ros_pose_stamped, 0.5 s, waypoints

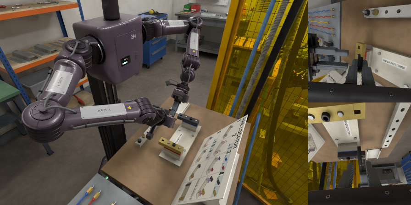R 388 -39 189, -1 71 -70, -100 -2 0, 25. L 379 19 191, 1 -70 -71, -1 71 -70, 8. Base. Camera 657 -591 772, -43 67 -61, 84 54 0
right_pose: {position: {x: 0.3875, y: -0.0386, z: 0.1894}, orientation: {x: -0.659, y: 0.646, z: 0.274, w: 0.272}}
right_gripper: {position: 0.0248}
left_pose: {position: {x: 0.3787, y: 0.0189, z: 0.1910}, orientation: {x: -0.006, y: 0.926, z: -0.378, w: 0.002}}
left_gripper: {position: 0.0077}
base: {forward: 0.0000, left: 0.0000, turn_left: 0.000}

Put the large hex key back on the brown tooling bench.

right_pose: {position: {x: 0.3860, y: -0.0170, z: 0.1667}, orientation: {x: -0.659, y: 0.646, z: 0.274, w: 0.272}}
left_pose: {position: {x: 0.3792, y: 0.0180, z: 0.1913}, orientation: {x: -0.006, y: 0.926, z: -0.378, w: 0.002}}
left_gripper: {position: 0.0000}
base: {forward: -0.0001, left: 0.0000, turn_left: 0.000}
